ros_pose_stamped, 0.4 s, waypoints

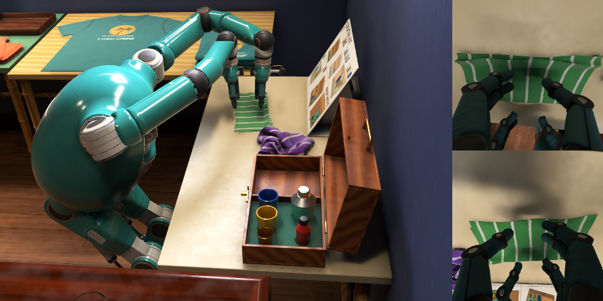R 386 305 858, 7 1 -100, -12 99 0, 46, tips 0 -32 145, 12 31 147, -12 31 147. L 481 323 852, -7 -1 -100, 13 -99 0, 46, tips 0 32 145, 12 -30 146, -12 -31 147. Base. Camera 640 -1384 1825, -14 81 -57, 99 13 -6
right_pose: {position: {x: 0.3859, y: 0.3052, z: 0.8581}, orientation: {x: -0.062, y: 0.998, z: 0.001, w: 0.034}}
right_gripper: {position: 0.0459}
right_thumb: {thumb_x: 0.0000, thumb_y: -0.0322, thumb_z: 0.1454}
right_index: {index_x: 0.0115, index_y: 0.0308, index_z: 0.1468}
right_middle: {middle_x: -0.0115, middle_y: 0.0310, middle_z: 0.1467}
left_pose: {position: {x: 0.4814, y: 0.3231, z: 0.8524}, orientation: {x: 0.997, y: 0.064, z: -0.036, w: 0.002}}
left_gripper: {position: 0.0458}
left_thumb: {thumb_x: 0.0000, thumb_y: 0.0322, thumb_z: 0.1455}
left_index: {index_x: 0.0115, index_y: -0.0305, index_z: 0.1464}
left_middle: {middle_x: -0.0115, middle_y: -0.0308, middle_z: 0.1465}
base: {forward: 0.0000, left: 0.0000, turn_left: 0.000}

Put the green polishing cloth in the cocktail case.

right_pose: {position: {x: 0.4003, y: 0.3118, z: 0.8220}, orientation: {x: -0.062, y: 0.997, z: 0.001, w: 0.034}}
right_gripper: {position: 0.0461}
right_thumb: {thumb_x: 0.0000, thumb_y: -0.0323, thumb_z: 0.1454}
right_index: {index_x: 0.0115, index_y: 0.0311, index_z: 0.1468}
right_middle: {middle_x: -0.0115, middle_y: 0.0311, middle_z: 0.1466}
left_pose: {position: {x: 0.4909, y: 0.3199, z: 0.8204}, orientation: {x: 0.997, y: 0.064, z: -0.035, w: -0.004}}
left_gripper: {position: 0.0461}
left_thumb: {thumb_x: 0.0000, thumb_y: 0.0325, thumb_z: 0.1454}
left_index: {index_x: 0.0115, index_y: -0.0309, index_z: 0.1463}
left_middle: {middle_x: -0.0115, middle_y: -0.0312, middle_z: 0.1465}
